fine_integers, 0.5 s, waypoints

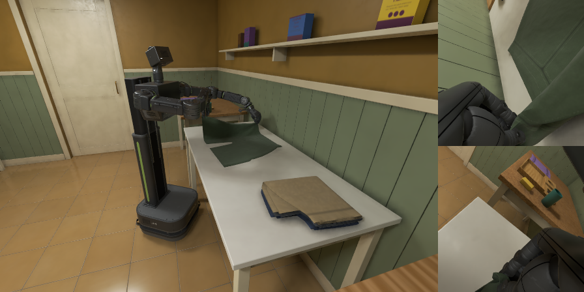R 296 160 179, 2 -2 -100, -46 89 -3, 0, tips 11 30 104, 18 41 105, 4 42 107, -11 39 103, -24 40 92. L 663 401 89, 25 26 -93, -74 67 -2, 0, tips 15 -35 104, 18 -47 106, 4 -40 106, -10 -38 103, -24 -40 92. Base. Camera 845 -1162 575, -28 87 -41, 95 31 -1
29571,15995,17852,-7335,30441,-424,0,1139,2962,10447,1819,4125,10525,370,4247,10667,-1087,3905,10279,-2353,4020,9159,66250,40137,8867,-11332,25483,1925,0,1509,-3493,10390,1842,-4656,10624,390,-3957,10558,-1047,-3811,10261,-2351,-4023,9158,0,0,0

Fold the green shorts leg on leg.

31445,13557,19249,-7307,30473,-436,0,1747,6592,8444,1479,2062,9432,444,2892,9904,-1058,3924,10244,-2338,4091,9156,66812,39442,9443,-11327,25478,1925,0,1771,-6773,8413,1562,-2389,9478,428,-2864,9884,-1046,-3844,10258,-2336,-4093,9155,9,10,-2
